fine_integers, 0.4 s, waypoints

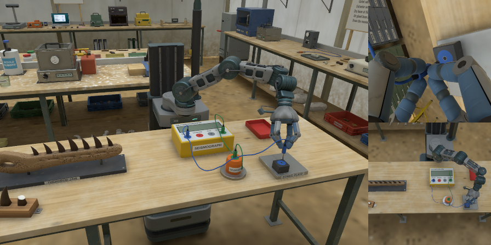R 706 306 131, 54 -22 -82, -30 85 -43, 11, tips 0 -21 156, 9 0 154, 0 10 154, -19 0 156. Base. Camera 1512 -336 695, -86 24 -44, 26 97 1
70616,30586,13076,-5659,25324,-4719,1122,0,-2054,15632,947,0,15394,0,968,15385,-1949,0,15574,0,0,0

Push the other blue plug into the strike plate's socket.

70665,30567,13106,-5658,25314,-4695,0,0,-1709,15497,617,0,15276,0,639,15268,-1208,-200,15297,-1,0,-1
